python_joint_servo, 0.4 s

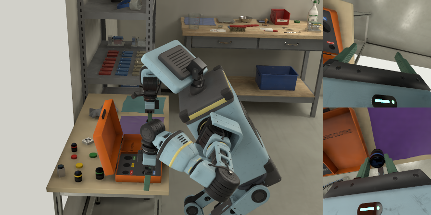R joints 142 42 -94 133 -72 87 -90, 355 -145 92, -1 0 -100, 1 -100 0, 40. L joints 144 94 -84 126 -77 109 -145, 346 445 143, 9 0 -100, 0 100 0, 110. Torso joints 333. Base. Camera 300 1786 1052, 0 -91 -41, -100 -1 3
right.servo_j([2.487, 0.727, -1.634, 2.316, -1.250, 1.521, -1.577])
right.gripper.move(0.040)
left.servo_j([2.515, 1.632, -1.468, 2.196, -1.338, 1.902, -2.537])
left.gripper.move(0.110)
torso.move(0.333)
base.move(0.000, 0.000, 0.000)

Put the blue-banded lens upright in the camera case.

right.servo_j([2.488, 0.722, -1.633, 2.314, -1.248, 1.522, -1.574])
right.gripper.move(0.035)
left.servo_j([2.514, 1.635, -1.469, 2.195, -1.339, 1.901, -2.541])
base.move(0.000, 0.028, 0.000)
